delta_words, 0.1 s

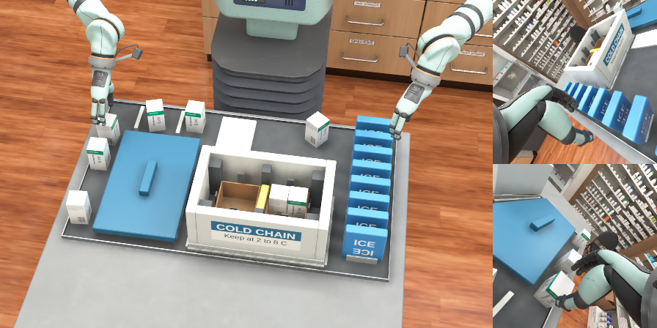R -348 1474 1416, 0 100 0, -24 0 -97, 52, tips 13 7 105, 18 72 106, 3 72 105. L 356 1378 1279, 0 100 1, 55 0 83, 48, tips 13 -9 105, 18 -69 106, 4 -70 106. Base. Camera 1579, 0 76 65, 100 0 0

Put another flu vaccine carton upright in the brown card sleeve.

R down 20 near 1 tipaway 0t500500500i500500500m500500500 L right 0t500500500i500500500m500500500 B500500500
